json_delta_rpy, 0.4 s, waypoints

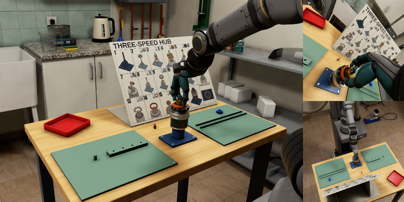R 489 -64 128, 0 0 -100, 97 -26 0, 35, tips 13 15 104, 21 63 105, 5 63 106. Base. Camera -108 461 422, 76 -54 -36, -57 -82 3

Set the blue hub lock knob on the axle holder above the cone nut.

{"arm": {"position": {"x": 39.9, "y": -149.8, "z": -37.2}, "rotation": {"roll": 0.1, "pitch": 0.1, "yaw": 15.7}, "grip": 0.43, "thumb": {"thumb_x": -0.2, "thumb_y": 0.1, "thumb_z": 0.0}, "index": {"index_x": -0.6, "index_y": 0.0, "index_z": 0.0}, "middle": {"middle_x": 0.0, "middle_y": -0.2, "middle_z": 0.0}}, "base": {"forward": -0.1, "left": -0.1, "turn_left": 0.0}}
